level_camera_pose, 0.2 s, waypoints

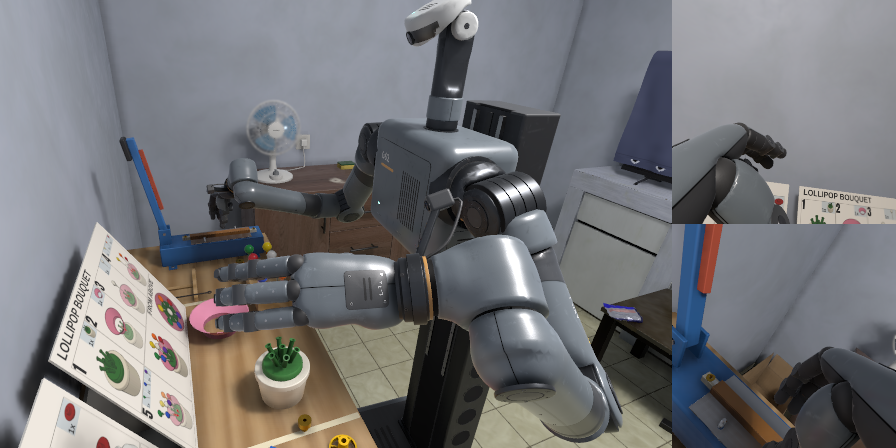R -336 509 1088, -15 99 3, -57 -11 81, 39, tips 16 19 124, 26 74 125, 6 74 125, -13 40 66. L -52 241 351, -65 52 55, 75 33 57, 96, tips 17 13 122, 29 -106 123, 6 -107 125, -18 -107 121. Base. Camera 1415, 2 42 91, 100 -5 0
R416627522485599503443489581039t500500500i500500500m500500500r500500500 L487560338435552555575533557096t500500500i500500500m500500500r500500500 B500500500

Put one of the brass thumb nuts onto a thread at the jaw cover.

R419627515457590503425462554039r500501499
